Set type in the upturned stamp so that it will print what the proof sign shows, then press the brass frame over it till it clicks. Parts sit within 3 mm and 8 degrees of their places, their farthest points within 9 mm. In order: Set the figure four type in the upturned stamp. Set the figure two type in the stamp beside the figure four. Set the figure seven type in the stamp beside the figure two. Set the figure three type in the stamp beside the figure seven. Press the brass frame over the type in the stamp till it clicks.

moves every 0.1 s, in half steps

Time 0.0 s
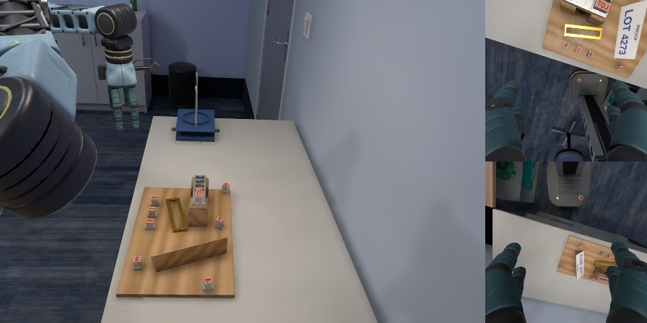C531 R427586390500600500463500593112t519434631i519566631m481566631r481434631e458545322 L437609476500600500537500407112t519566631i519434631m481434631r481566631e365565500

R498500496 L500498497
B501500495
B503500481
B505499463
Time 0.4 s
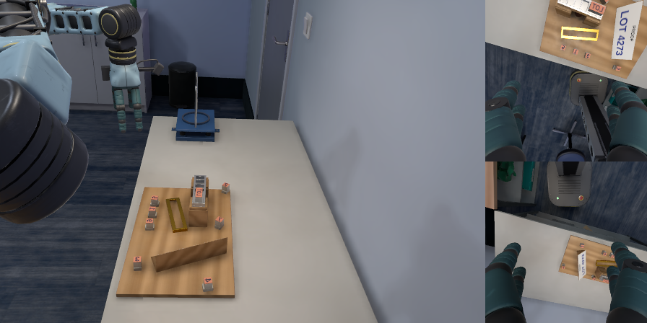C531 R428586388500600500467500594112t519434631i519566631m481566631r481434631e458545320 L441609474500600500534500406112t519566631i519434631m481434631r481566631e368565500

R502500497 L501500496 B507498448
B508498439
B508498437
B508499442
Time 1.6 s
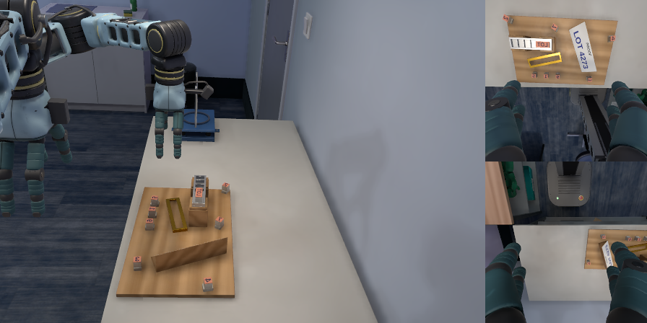C531 R435586370500600500492500600112t519434631i519566631m481566631r481434631e445545295 L469609450500600500509500400112t519566631i519434631m481434631r481566631e407565493

hold
hold
hold
L506514485501504498500t500494500i500506500m500506500r500494500
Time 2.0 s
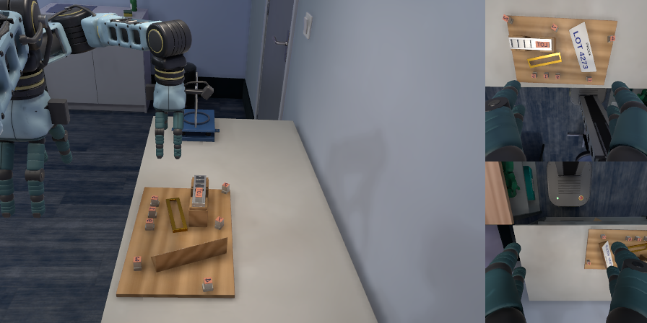C531 R435586370500600500492500600112t519434631i519566631m481566631r481434631e445545295 L469609449500600500508500400112t519566631i519434631m481434631r481566631e407565493

L519530469500510496500t500488500i500512500m500512500r500488500
L533556445500530489500t500488500i500512500m500512500r500488500
L544574423499550482500t500489500i500511500m500511500r500489500
L552588409496570472500t500489500i500511500m500511500r500489500
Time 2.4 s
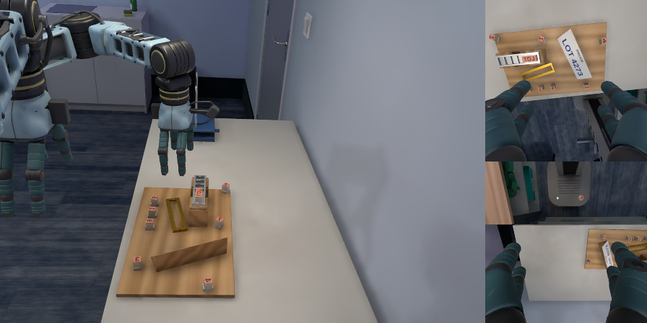C531 R435586370500600500492500600112t519434631i519566631m481566631r481434631e445545295 L476619441506600499490500400086t519551631i519448631m481448631r481552631e412567490

L553594401493582469500t500489500i500511500m500511500r500489500
L552596400488588467500t500489500i500511500m500511500r500489500e538534475
L551598402483590467500t500489500i500511500m500511500r500489500
L552598405479592468500t500489500i500511500m500511500r500489500
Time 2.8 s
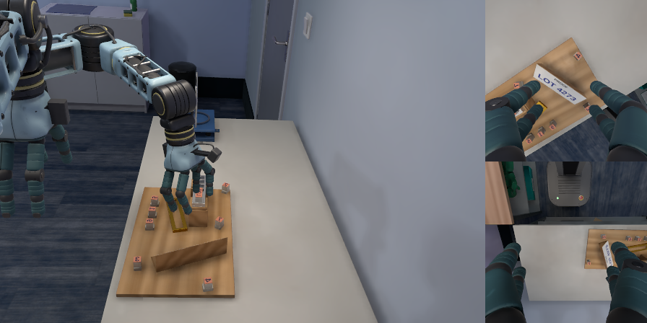C531 R435586370500600500492500600112t519434631i519566631m481566631r481434631e445545295 L485635424519597486444499417059t519537631i519461631m481461631r481539631e419572486

L552600409475592471500t500488500i500511500m500511500r500489500
L551602413472592473500t500488500i500512500m500512500r500488500
L547606422470588477500t500494500i500511500m500511500r500488500
L536610437474574483500t500496500i500506500m500506500r500494500
